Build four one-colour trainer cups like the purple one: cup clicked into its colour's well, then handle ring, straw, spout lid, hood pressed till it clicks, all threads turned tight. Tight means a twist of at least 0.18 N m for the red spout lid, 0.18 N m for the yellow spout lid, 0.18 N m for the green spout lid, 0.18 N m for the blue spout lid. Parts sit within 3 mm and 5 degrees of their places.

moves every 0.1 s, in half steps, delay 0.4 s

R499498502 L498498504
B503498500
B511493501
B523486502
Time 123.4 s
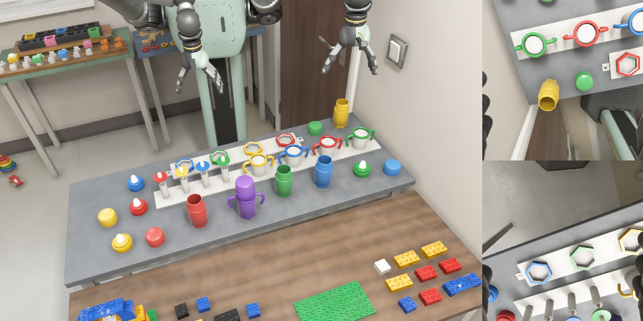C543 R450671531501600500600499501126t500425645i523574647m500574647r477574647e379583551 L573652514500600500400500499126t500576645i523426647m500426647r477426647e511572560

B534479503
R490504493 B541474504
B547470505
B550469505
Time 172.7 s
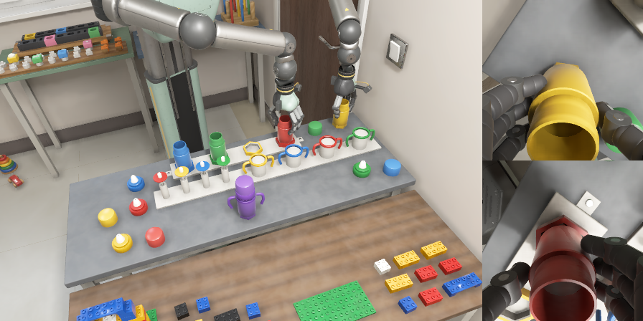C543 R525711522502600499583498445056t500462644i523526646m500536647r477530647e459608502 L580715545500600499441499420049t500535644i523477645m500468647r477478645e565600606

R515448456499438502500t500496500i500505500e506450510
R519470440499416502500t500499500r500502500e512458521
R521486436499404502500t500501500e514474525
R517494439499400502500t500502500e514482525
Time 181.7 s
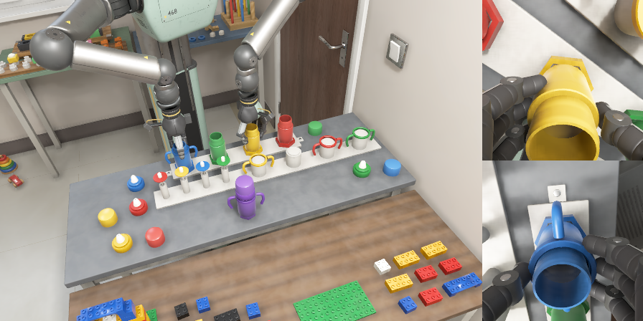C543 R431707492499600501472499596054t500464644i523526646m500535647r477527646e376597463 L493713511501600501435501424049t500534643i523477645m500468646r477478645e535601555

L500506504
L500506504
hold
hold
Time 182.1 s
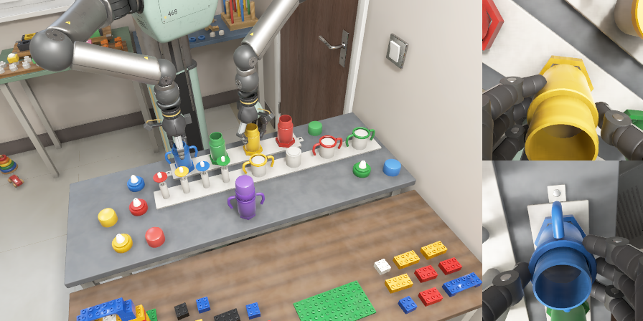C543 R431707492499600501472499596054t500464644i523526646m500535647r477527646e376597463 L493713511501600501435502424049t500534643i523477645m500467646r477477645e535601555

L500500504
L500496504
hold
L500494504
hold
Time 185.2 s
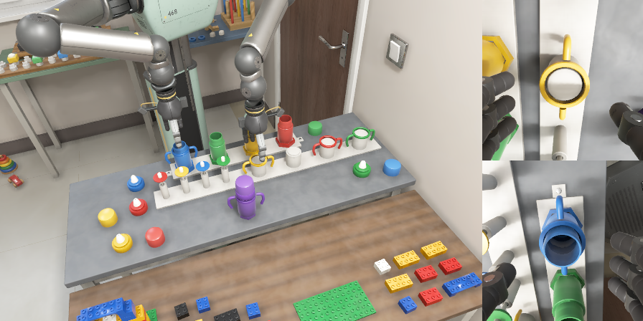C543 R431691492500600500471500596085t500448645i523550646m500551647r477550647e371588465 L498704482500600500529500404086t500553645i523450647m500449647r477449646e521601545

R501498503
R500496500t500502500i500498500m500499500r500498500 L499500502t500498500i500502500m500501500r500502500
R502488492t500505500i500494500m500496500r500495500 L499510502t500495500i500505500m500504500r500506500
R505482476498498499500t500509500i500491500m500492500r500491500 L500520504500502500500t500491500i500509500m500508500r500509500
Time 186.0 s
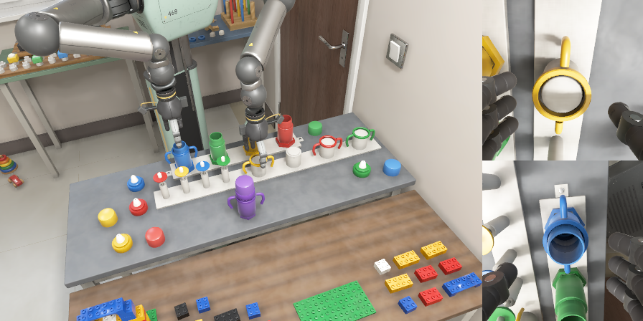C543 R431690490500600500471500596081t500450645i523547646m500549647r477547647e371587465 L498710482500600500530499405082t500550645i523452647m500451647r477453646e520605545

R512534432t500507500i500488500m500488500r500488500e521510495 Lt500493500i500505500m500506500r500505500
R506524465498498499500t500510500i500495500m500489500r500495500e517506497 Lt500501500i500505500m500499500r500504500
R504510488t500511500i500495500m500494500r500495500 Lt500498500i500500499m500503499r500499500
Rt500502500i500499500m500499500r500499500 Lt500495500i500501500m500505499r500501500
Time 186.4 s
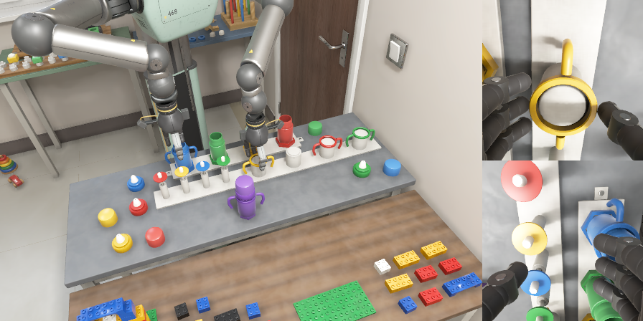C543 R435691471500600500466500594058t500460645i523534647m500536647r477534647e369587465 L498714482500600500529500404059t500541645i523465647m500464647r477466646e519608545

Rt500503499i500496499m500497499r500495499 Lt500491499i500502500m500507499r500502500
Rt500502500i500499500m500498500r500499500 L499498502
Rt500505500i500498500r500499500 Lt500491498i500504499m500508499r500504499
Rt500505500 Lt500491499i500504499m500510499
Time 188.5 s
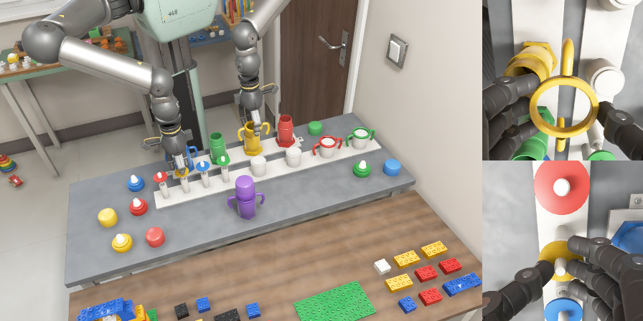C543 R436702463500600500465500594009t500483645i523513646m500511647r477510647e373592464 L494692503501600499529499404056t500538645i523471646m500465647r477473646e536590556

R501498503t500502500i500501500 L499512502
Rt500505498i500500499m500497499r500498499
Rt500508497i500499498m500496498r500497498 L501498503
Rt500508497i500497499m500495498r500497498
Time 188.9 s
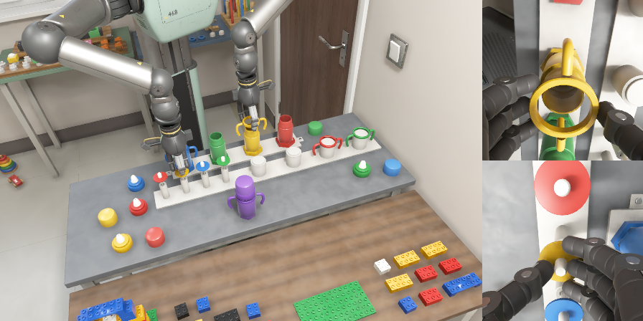C543 R436702463500600500465500594011t500483645i523508646m500511647r477505647e373592464 L493696511501600500529499404056t500538645i523471646m500465647r477473646e539592558

hold
Rm500494498 L500504504
Rm500493498r500499500 L500510504499498497500
L500520504
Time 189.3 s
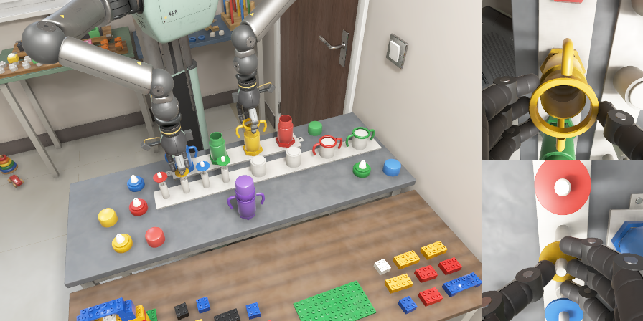C543 R436702463500600500465500594009t500485644i523506646m500511646r477503646e373592464 L493698511500600500529500404056t500538645i523471646m500465647r477473646e539594558

L499528502
Rr500499500 L499530502
L501528503
L501520503
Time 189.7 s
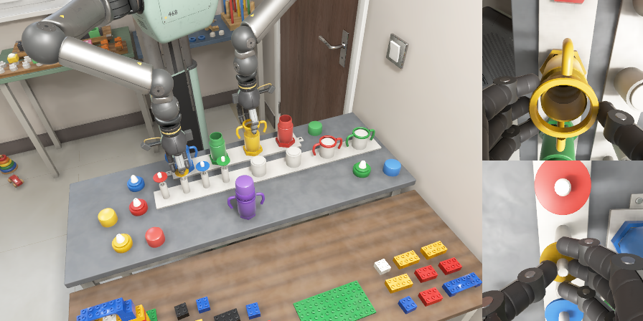C543 R436702463500600500465500594008t500487644i523504645m500512647r477501645e373592464 L493699511501600499530499405056t500538645i523471646m500465647r477473646e538594557

L500512504
hold
L501500503
hold
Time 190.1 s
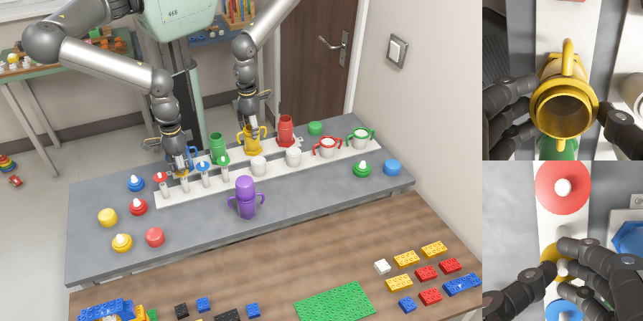C543 R436702463500600500465500594008t500487644i523504645m500512647r477500645e373592464 L493706511502600500530499405056t500538645i523471646m500465647r477473646e537599556

hold
Lt500493499i500503500m500507499r500501500
R501496503 Lt500498500i500501500m500503500
R501488503m500492497 Lt500501500i500499500m500499500r500499500
R501478503
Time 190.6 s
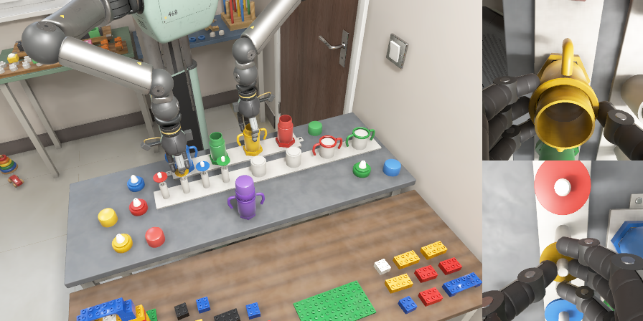C543 R436702463500600500465500594008t500487644i523504645m500512647r477500645e373592464 L493708511502600500530499405056t500538645i523471646m500465647r477473646e537600556

R501454503 Lt500501500i500499500m500499500r500498500
R500430504 Lt500501500i500498500m500499500
R500410504 L500490504t500503500i500497500m500497500r500497500
R504400506e493454510 L501478503t500507500i500491500m500494500r500491500
R521394517e509444509 L507454499t500509500i500486500m500491500r500485501
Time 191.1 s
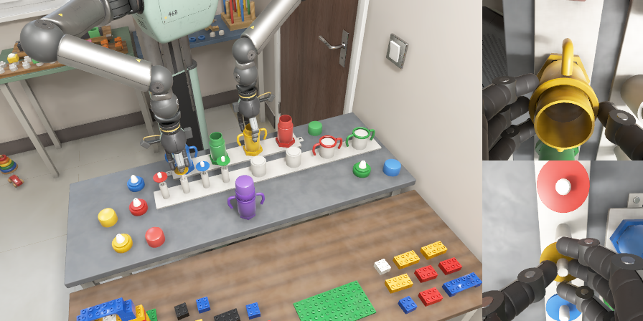C543 R436699463500600500465500594007t500487644i523504645m500512647r477500645e372591464 L493708511502600500530499405059t500540645i523470646m500463647r477472646e537600556

R539400533e533430510 L518436496t500511500i500484500m500489500r500483501
R564412555e564428510 L541432485t500510500i500487500m500490499r500485500
R584430573499500502500e589426513 L565440477t500506500i500492500m500494500
R595458583e606442515 L589462470t500502500m500498500
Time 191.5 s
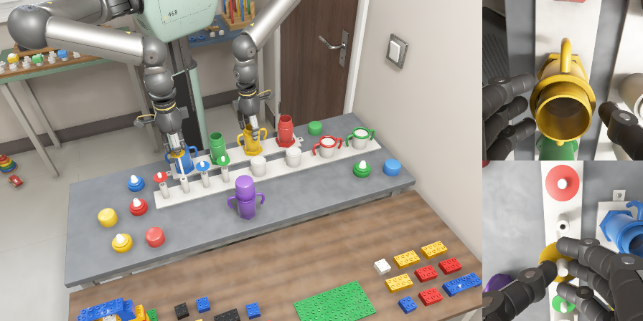C543 R437679464500600499465501594007t500487644i523504645m500512647r477500645e368583466 L493704511502600500530499405067t500544645i523465647m500459647r477466646e538599557

R602480587e615466515 L606482468r500498500
R602494587e617486516 L616498473
R601498589e619496521 L624510479500500500500
R599498588e617500529 L629530488499500502500
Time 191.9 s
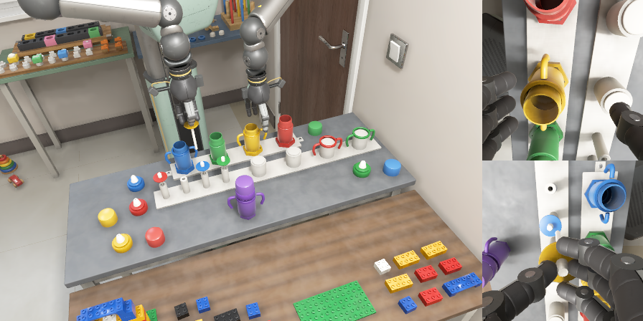C543 R452661476500600499465501594007t500487644i523504645m500512647r477500645e380567469 L504691507501600499530499405086t500553645i523450647m500449647r477450646e541590561

R598500587e615504538 L636550496
R583508575e598510538 L626564503
R566520560t500504499m500491497e580518533 L610566504
R540544536 L572548503
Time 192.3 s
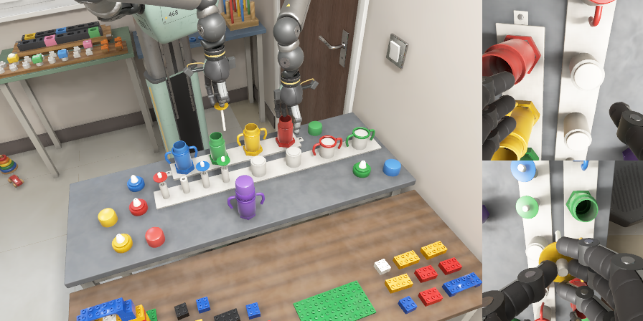C543 R474660496499600499465500594007t500487644i523504645m500512647r477500645e406562473 L530692501501600500530499405086t500553645i523450647m500449647r477449647e546588566

R518568518 L538526501
R502586505 L511510501
R496594500 L499500502500500500500
R496590500
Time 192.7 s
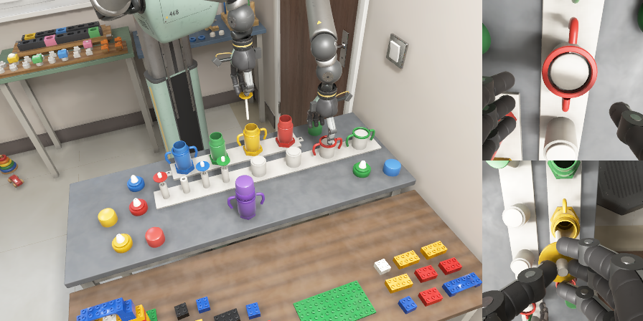C543 R492664511499600499465500594007t500486644i523504645m500511647r477500645e428563482 L557706501500600500530500405086t500553645i523450647m500449647r477449647e547597567

R497576501 L497498501
R497552501
R497526501
R496508503
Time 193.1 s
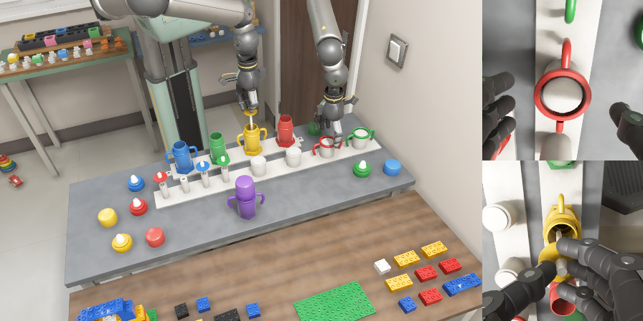C543 R493683512499600500465500594007t500486644i523504645m500511647r477500645e436575481 L561708501500600499530499405086t500553645i523450647m500449647r477449647e547600566

hold
hold
R498498499
hold
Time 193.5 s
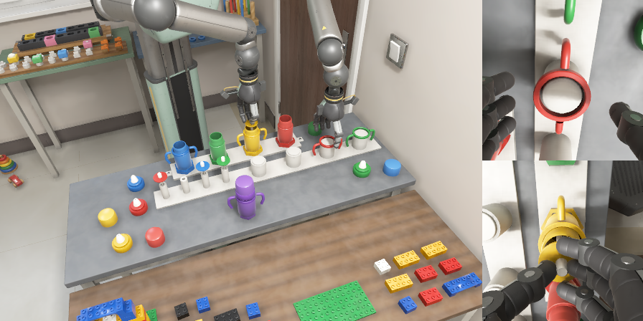C543 R494693512500600500465500594007t500486644i523504645m500511647r477500645e438584481 L561708501500600499530499405086t500553645i523450647m500449647r477449647e547600566

hold
R496498500 L495498502
R494498499 L493498501
hold
hold
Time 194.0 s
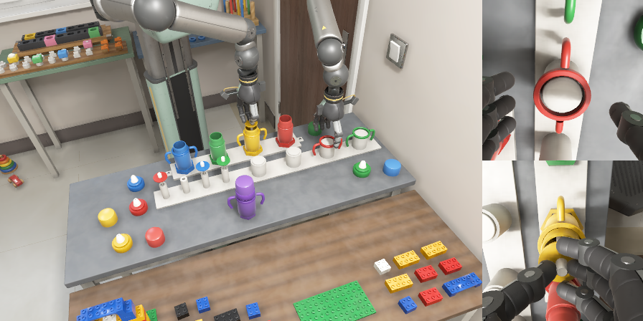C543 R493694512500600500465500594007t500486644i523504645m500511647r477500645e438584481 L561708501500600499530499405086t500553645i523450647m500449647r477449647e547600566

hold
R499502502504500502500
R499508502505500503500
R497512501504500502500
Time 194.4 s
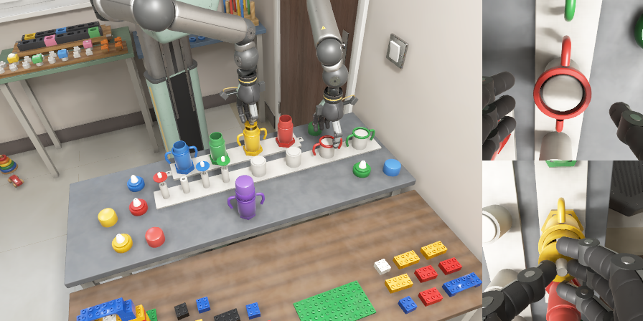C543 R493694512500600500465500594007t500486644i523504645m500511647r477500645e438584481 L560708501500600499530499405086t500553645i523450647m500449647r477449647e547600566

R497514501502500501500
R497512501
R499508502
R499504502
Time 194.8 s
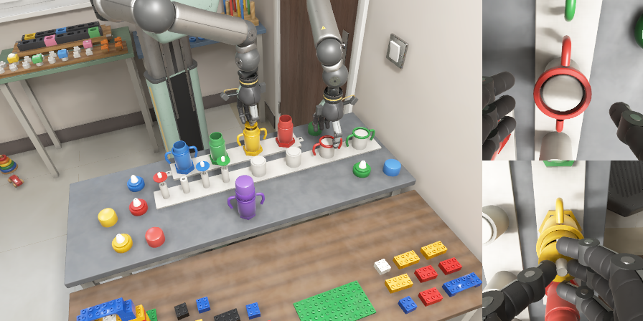C543 R493695512498600502465498594007t500486644i523504645m500511647r477500645e438585480 L560708501500600499530499405086t500553645i523450647m500449647r477449647e547600566

hold
R497498501
hold
Rt500504499i500499500m500493497 L497500501t500498500i500502500r500502500
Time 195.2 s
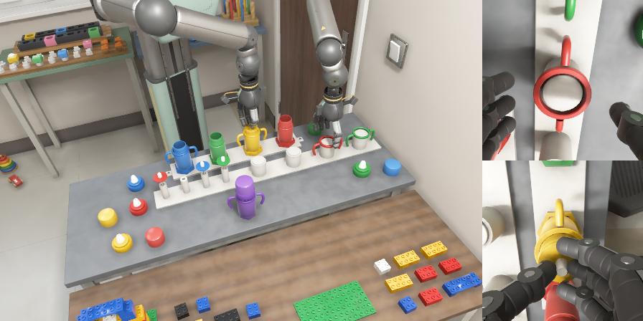C543 R493698512498600503465497594007t500486644i523504645m500511647r477500645e438587480 L560708501500600499530499405086t500553645i523450647m500449647r477449647e547600566

Rt500501500i500499500m500498499 L499508502t500494500i500505500m500504500r500505500
Rt500499500i500501500m500501500 L499518502499502497500t500491500i500508500m500508500r500509500
Rr500501500 L499524502t500489500i500510500m500510500r500511500
Rt500499500i500502500m500501500r500502500 L499524502i500511500m500511500r500512500
Rt500499500i500502500 L499516502500500500500t500494500i500512500m500511500r500512500
Rt500496500i500504500m500503500r500504500 L497508501t500495500i500512500m500512500r500512500
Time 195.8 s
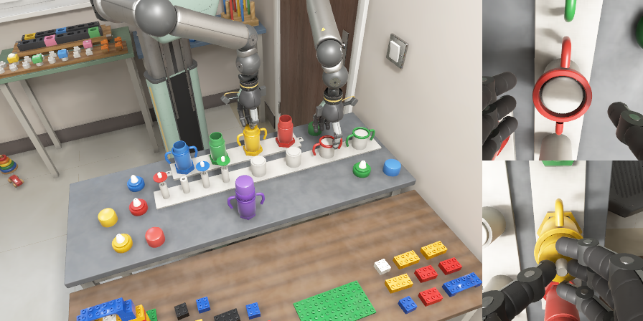C543 R493698512498600503465497594008t500486645i523504645m500512647r477500645e438587480 L560710501500600499530499405081t500550645i523452647m500451647r477452646e547601566

Rt500493500i500510501m500506500r500510501 L497502501t500493500i500505500m500506500r500505500
Rt500490500i500515501m500509499r500518501 Lt500501500i500505500m500500499r500505500
R497490501t500488500i500516501m500511500r500520502 Lt500498499i500500499m500502499r500500499
R497478501t500487500i500515501m500511500r500519501 Lt500494499i500502499m500505499r500501499
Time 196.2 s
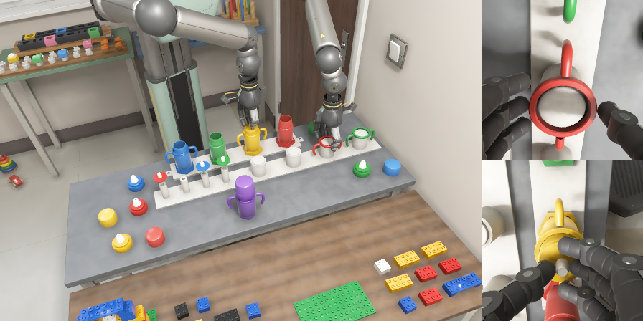C543 R493698512498600503465497594011t500484645i523506645m500513647r477502645e438587480 L560714501500600499529499404060t500541645i523465647m500463647r477465647e546604565

R497460501498500499500t500489500i500512501m500509500r500514501 Lt500491498i500502499m500506499r500502499
R497450501496500498500t500494500i500508500m500506500 Lr500502500
R499456502496500498500t500498500 Lt500491499i500503500m500508499r500503500
R498472504496500498500t500501500 Li500504500m500510499r500504500
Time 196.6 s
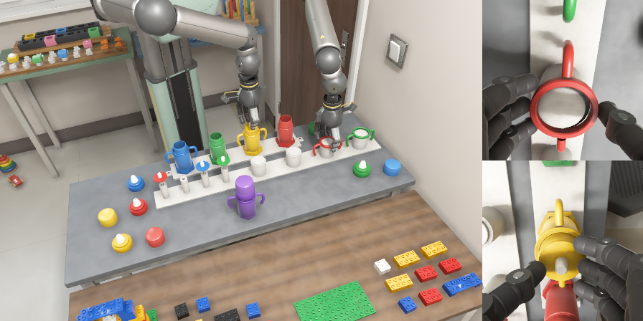C543 R493696512498600503465497594031t500474645i523521646m500523647r477519646e438587480 L560715501500600499529499404058t500540645i523470646m500464647r477470646e546604565

R497486501
hold
hold
hold
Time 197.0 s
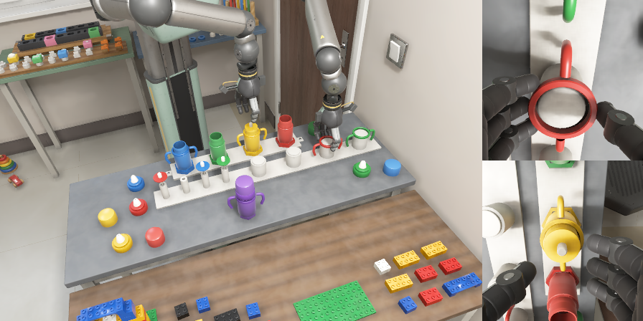C543 R493687512499600500465499594046t500466645i523530647m500530647r477530647e436581480 L560715501500600499529499404056t500538644i523471646m500464647r477471646e546604565

hold
hold
R498500504
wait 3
R487488494t500504500i500497500m500496500r500496500 L496486503
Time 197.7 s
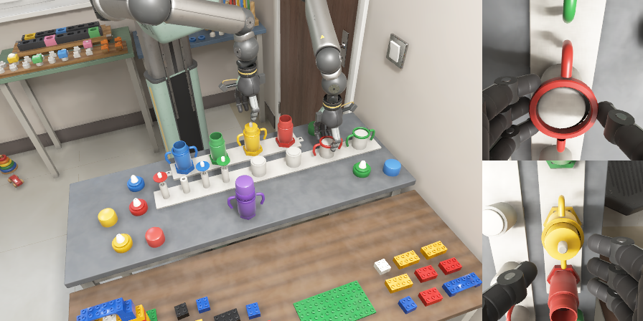C543 R493686512500600500465500594045t500467645i523531646m500530647r477530647e436580480 L560715501500600499529499404056t500539645i523472646m500465647r477472646e546604565

R472480484t500505500i500495500m500495500r500495500 L499472502
R445484466t500505500m500495500r500495500 L499444502
R420490445t500505500i500495500m500495500r500496500 L492420503
R397494428t500502500i500499500m500499500r500499500e394490452 L477404497
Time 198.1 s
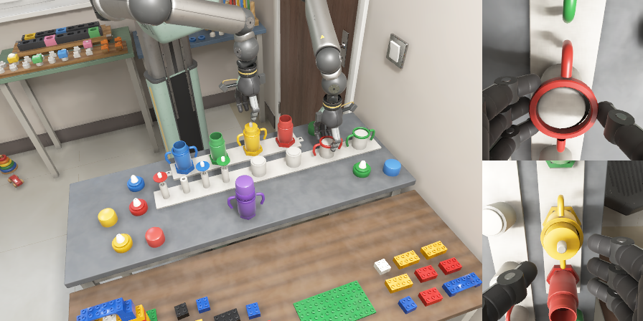C543 R493686512500600500465500594045t500467645i523531646m500530647r477530647e436580481 L560714501500600499529499404056t500539645i523472646m500465647r477472646e546604565

R387498421500498500500t500505498i500498499m500497499r500497499e385490458 L450410497
R384500420t500502500i500498500m500499500r500499500e374494466 L410432497e496454496
R386500423t500503500i500499500m500498500r500498500e374498475 L378462506e487472489
R385498420t500505499i500498500m500497500r500498500e370502487 L374484529e497484496
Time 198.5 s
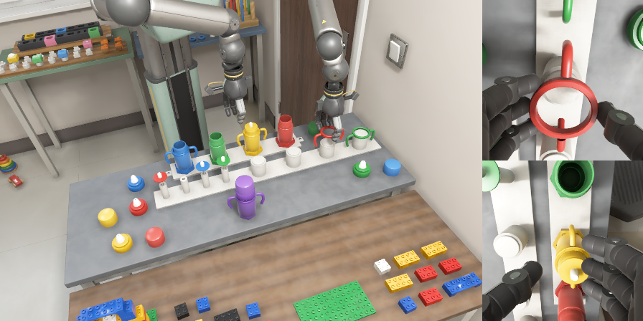C543 R480683502500600500465500594034t500473645i523525646m500524647r477524647e424577474 L560701501501600499529498404056t500539645i523472646m500465647r477472646e548597568

R387500421500498500500t500499500i500501500m500501500r500501500e372508496 L394500555
R389508422t500499500i500499500m500501500r500501500e369532502 L429524579
R394518425t500498501r500501500e382544508 L461540588
R399540429e400552513 L481542573501500503500
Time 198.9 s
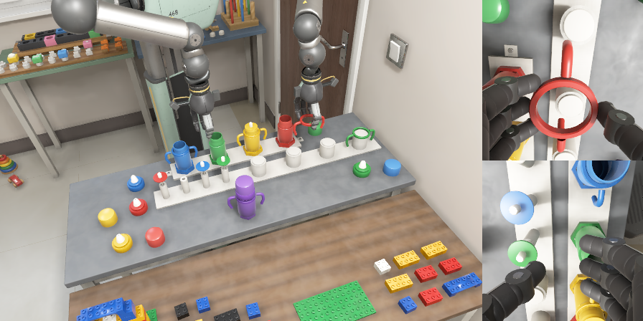C543 R455683484500600500464500593029t500476644i523524646m500523646r477523646e396576466 L539689501501600499529499404056t500539645i523472646m500465647r477472646e548587569

R414554439499498502500e427556513 L494532544
R438548458e455542509 L497518519
R465530476e475528505
R488512492 L501498503
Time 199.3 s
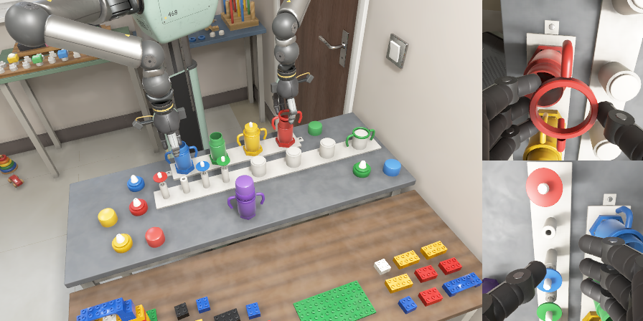C543 R431687466501600500463500593030t500476645i523523646m500523646r477523646e367581467 L524695517501600499529499404056t500539645i523472646m500465647r477472646e552588575

L502498505
hold
hold
hold
